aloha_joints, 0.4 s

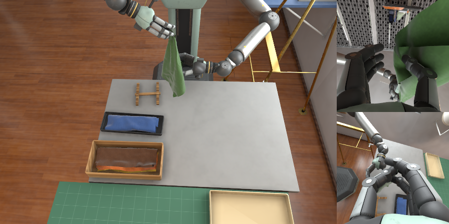R joints 137 29 -137 75 13 61 -174, 643 -41 1207, 6 83 -56, 94 15 32, 0, tips 0 0 143, 23 -8 143, 0 12 151, -23 -5 143. L joints 71 42 -86 87 -2 47 -19, 599 -21 969, -3 -100 3, 100 -3 1, 39, tips 0 29 145, 23 -27 147, 0 -27 146, -23 -27 146. Torso joints 606. Base. Camera 1451 35 1870, -54 -7 -84, -7 100 -4
[1.244, 0.729, -1.505, 1.517, -0.040, 0.822, -0.324, 0.31, 0.000, 0.029, 0.145, 0.023, -0.027, 0.147, 0.000, -0.027, 0.146, -0.023, -0.027, 0.146, 2.396, 0.510, -2.394, 1.315, 0.227, 1.063, -3.029, 0.00, 0.000, 0.000, 0.143, 0.023, -0.008, 0.143, 0.000, 0.012, 0.151, -0.023, -0.005, 0.143, 0.606, 0.000, 0.000, 0.000]

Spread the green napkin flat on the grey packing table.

[1.134, 0.695, -1.435, 1.467, 0.048, 0.925, -0.303, 0.27, 0.000, 0.025, 0.144, 0.023, -0.025, 0.147, 0.000, -0.027, 0.146, -0.023, -0.026, 0.146, 2.396, 0.510, -2.394, 1.316, 0.227, 1.063, -3.029, 0.00, 0.000, 0.011, 0.137, 0.023, -0.007, 0.143, 0.000, -0.009, 0.142, -0.023, -0.005, 0.143, 0.606, 0.000, 0.000, 0.000]
